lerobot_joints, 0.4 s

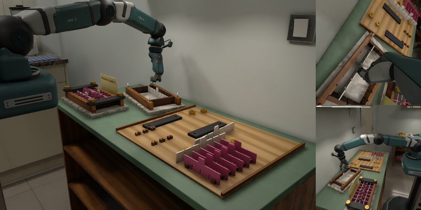R joints -17 73 37 80 125, 697 214 927, 5 53 -85, -34 -79 -51, 0, tips 47 49 117, 20 43 118, 5 40 110. Torso joints 703. Base. Camera -95 -826 1254, 58 74 -33, 78 -62 -1
{"j1.pos": -16.9, "j2.pos": 73.1, "j3.pos": 36.9, "j4.pos": 80.1, "j5.pos": 124.7, "grip.pos": 0, "thumb_x.pos": 47.2, "thumb_y.pos": 48.7, "thumb_z.pos": 117.0, "index_x.pos": 20.0, "index_y.pos": 43.5, "index_z.pos": 117.8, "middle_x.pos": 5.3, "middle_y.pos": 40.0, "middle_z.pos": 109.5, "t1.pos": 703.2, "forward.pos": 0.0, "left.pos": 0.0, "turn_left.pos": 0.0}

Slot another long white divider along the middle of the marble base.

{"j1.pos": -12.3, "j2.pos": 63.1, "j3.pos": 55.1, "j4.pos": 71.3, "j5.pos": 129.5, "grip.pos": 0, "thumb_x.pos": 47.1, "thumb_y.pos": 48.7, "thumb_z.pos": 117.0, "index_x.pos": 20.1, "index_y.pos": 43.5, "index_z.pos": 117.8, "middle_x.pos": 4.9, "middle_y.pos": 39.6, "middle_z.pos": 109.9, "t1.pos": 703.2, "forward.pos": 0.0, "left.pos": 0.0, "turn_left.pos": 0.0}
